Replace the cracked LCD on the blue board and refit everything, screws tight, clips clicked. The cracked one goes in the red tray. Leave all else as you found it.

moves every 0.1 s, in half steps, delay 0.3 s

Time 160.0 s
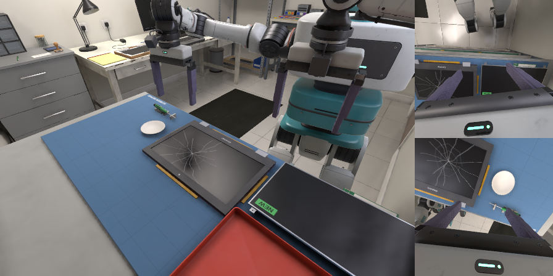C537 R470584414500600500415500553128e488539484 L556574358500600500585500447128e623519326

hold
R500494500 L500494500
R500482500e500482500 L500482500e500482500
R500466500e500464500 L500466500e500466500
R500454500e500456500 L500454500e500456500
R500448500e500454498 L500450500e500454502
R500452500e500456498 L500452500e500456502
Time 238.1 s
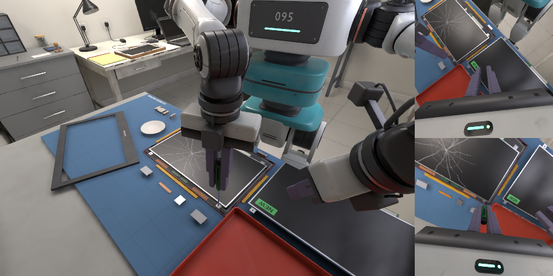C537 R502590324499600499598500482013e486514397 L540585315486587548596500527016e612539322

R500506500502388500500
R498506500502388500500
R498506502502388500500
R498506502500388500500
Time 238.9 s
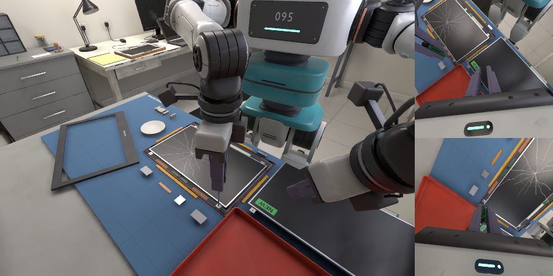C537 R502590324500600499508501600013e484517397 L540585315486587548596500527016e612539322

R498506500500388500500e498500502
R498506500500388500500
R500506500500388500500
R500504500500394502500
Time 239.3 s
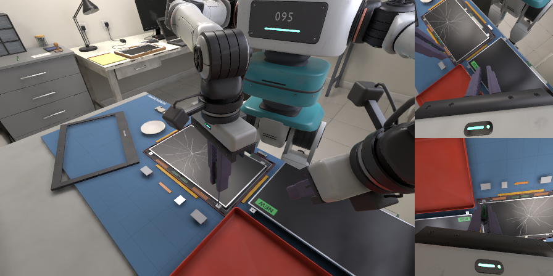C537 R502590324500600500431500573013e484518397 L540585315486587548596500527016e612539322

R500498500500434500500
R500492500500484500500
R500492500500542500500
R500496500500586500500
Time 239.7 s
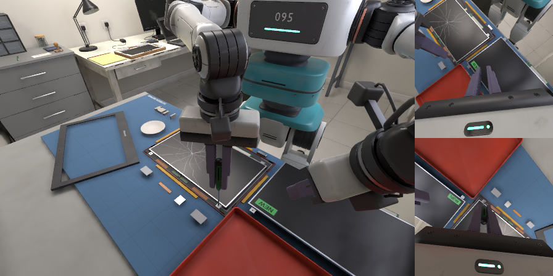C537 R502590324500600500400500504013e484519397 L540585315486587548596500527016e612539322

R500498500500606500500
R500498500500610500500
R500500500500610500500
R500500500500612500500
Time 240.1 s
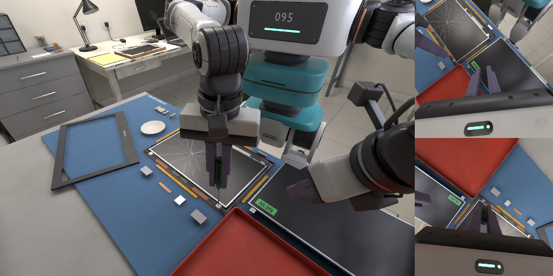C537 R502589324500600500409500542013e484518397 L540585315486587548596500527016e612539322

R500500500500612500500
R500500500500610500500
R500500500500610500500e502490502
R500500500500612500500
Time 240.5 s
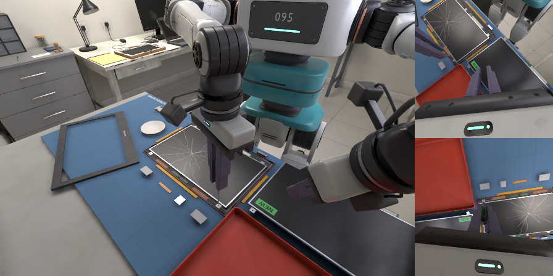C537 R502589324500600500471500596013e484517397 L540585315486587548596500527016e612539322

R500500500500612500500
R500500500498610500500
R500500500498610500500
R500500500500612500500
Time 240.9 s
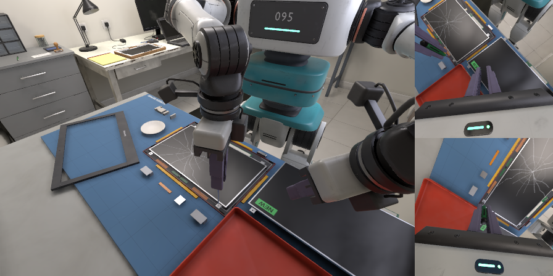C537 R502589324500600501552500586013e485515397 L540585315486587548596500527016e612539322

R500500500500612500500
R500500500500610500500e508486499
R500500500500610500500
R500498500500610500500
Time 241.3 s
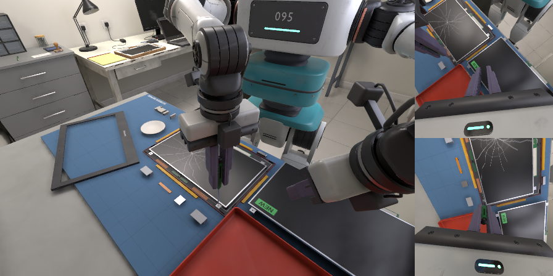C537 R502589324500600500598500519013e485514397 L540585315486587548596500527016e612539322

R500500500500612500500
R500500500500612500500
R500500500500610500500
R500500500500610500500
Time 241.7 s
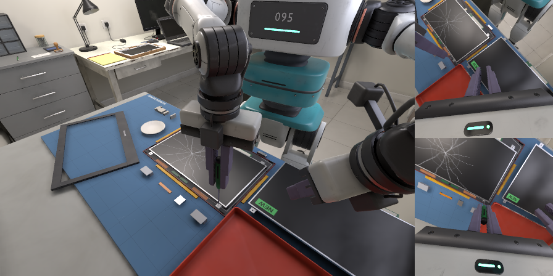C537 R502589324500600500580500440013e487512397 L540585315486587548596500527016e612539322

R502500500500610500500
R500500500500612500500
R500500500500612500500
R500500500500610500500
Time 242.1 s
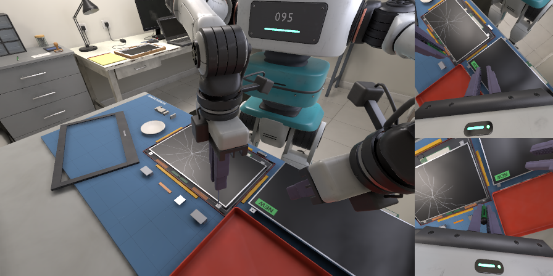C537 R502589324500600500509500400013e487510397 L540585315486587548596500527016e612539322

R500500500500610500500
R500498500500604500500e514486498
R500500502502564500500
R500500500500522500500
